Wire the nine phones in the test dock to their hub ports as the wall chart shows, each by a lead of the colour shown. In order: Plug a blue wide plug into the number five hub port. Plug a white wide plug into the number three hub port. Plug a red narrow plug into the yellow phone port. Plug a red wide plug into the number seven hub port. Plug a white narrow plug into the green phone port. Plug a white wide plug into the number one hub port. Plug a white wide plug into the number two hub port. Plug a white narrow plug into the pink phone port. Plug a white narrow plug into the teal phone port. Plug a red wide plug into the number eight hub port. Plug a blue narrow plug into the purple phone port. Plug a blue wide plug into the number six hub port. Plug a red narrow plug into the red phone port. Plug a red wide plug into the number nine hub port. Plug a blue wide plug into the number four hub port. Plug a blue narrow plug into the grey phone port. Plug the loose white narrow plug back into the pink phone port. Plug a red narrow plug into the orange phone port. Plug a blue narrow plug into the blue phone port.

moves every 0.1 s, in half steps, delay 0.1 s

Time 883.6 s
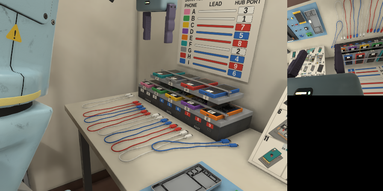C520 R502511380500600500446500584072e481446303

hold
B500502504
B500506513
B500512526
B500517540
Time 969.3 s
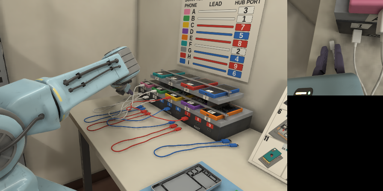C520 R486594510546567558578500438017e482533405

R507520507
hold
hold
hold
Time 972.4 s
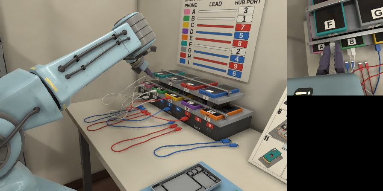C520 R512563492562568540554500416011e493510393

hold
hold
hold
hold
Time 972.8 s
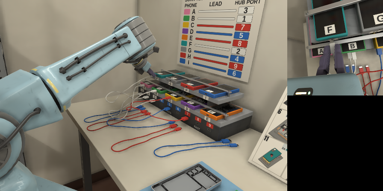C520 R514563494562568540554500416011e493512394

hold
hold
R502500500
R506500503
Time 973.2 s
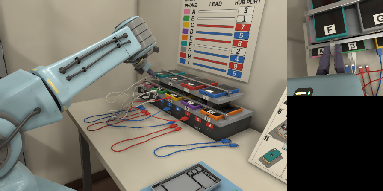C520 R514563493562568540554500416011e493512394

R507502505
R507502505
R509500505
R513500508
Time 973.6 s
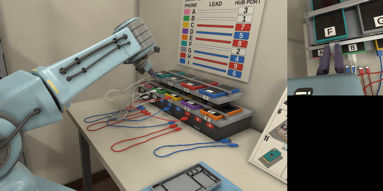C520 R515563494562568540555500416011e493513394

R515500508502502498500
R517500510
R519500512
R502502500500500500500
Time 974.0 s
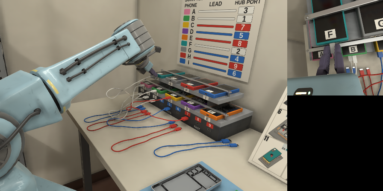C520 R516563495562568540554500416011e492514395

hold
R502500500
hold
hold
hold
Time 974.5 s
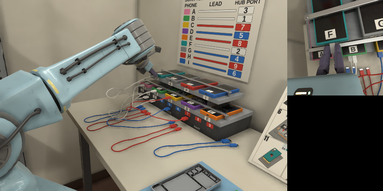C520 R516563495562568540554500416011e492514395

R502500500500500498515
R502500500502500498513
hold
hold
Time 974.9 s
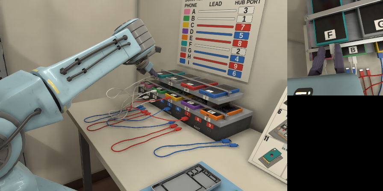C520 R516564495562567540554500416024e493514395

hold
R491490493
R482474484
R478474465
R483488444498498500500
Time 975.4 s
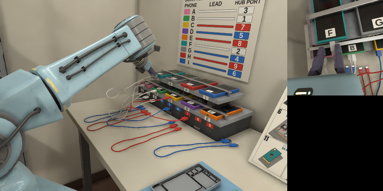C520 R514561493562567541554500416024e493510393

R493512423498496500500e541456444
R503532412500496500500e550466437
R509544406500494502500e548470435
R511546405500494502500e544476437
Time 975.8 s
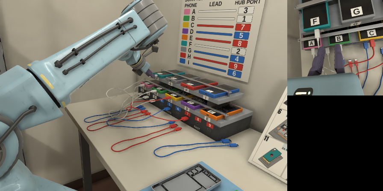C520 R512563478562567542556500417024e500501382

R512548403500496500500e542482439
R511548405500496500500e539488442
R509546404498494500500e539494442
R511546405498494500500e539498442
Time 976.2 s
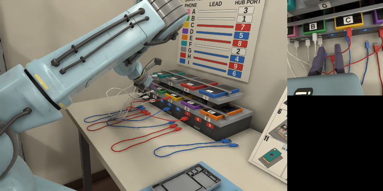C520 R514572457560567545560500420024e509496369

R511546405500494500500e539504442
R509546406e537508442
R507538422500496502500e530510451
R507528444e522510464
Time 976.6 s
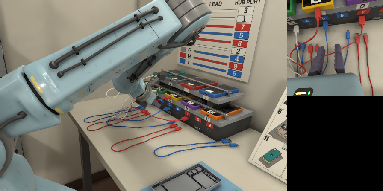C520 R517582436558567547563500422024e517497356

R504516468498498500500e512506481
hold
R500502500500500500500
R500500500
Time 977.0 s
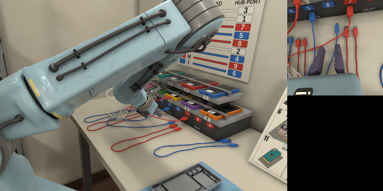C520 R517586428557567548565500424024e521498351

hold
R511506509500506500500
R528518521500516500500
R537526529500520500500
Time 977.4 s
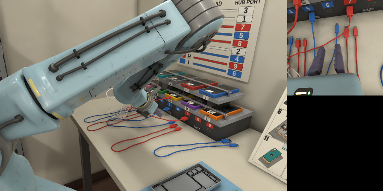C520 R518586429557567547563500423024e521499352

R537528529500520500500
R535526514500512500500
R528520499500504500500e512524497
R524510483e517514480
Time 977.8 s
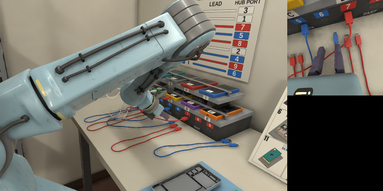C520 R526592434563567539553500415024e520505358

R521504474
R520502470500500500500
R520500468
R513500479
